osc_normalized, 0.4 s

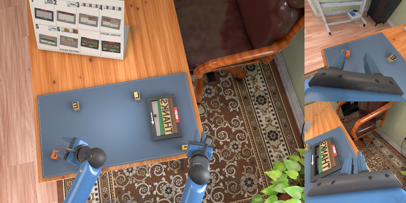R 539 -289 837, 82 -4 -57, -5 -100 0, 16. L 426 269 851, 22 76 -62, 96 -28 0, 54. Base. Camera 205 -118 2211, 32 3 -95, 10 -99 0

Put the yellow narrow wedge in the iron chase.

[-0.031, 0.030, 0.035, -0.001, 0.007, 0.042, 0.65, -0.022, 0.038, 0.029, 0.000, 0.000, 0.028, -0.15, 0.001, 0.000, 0.001]
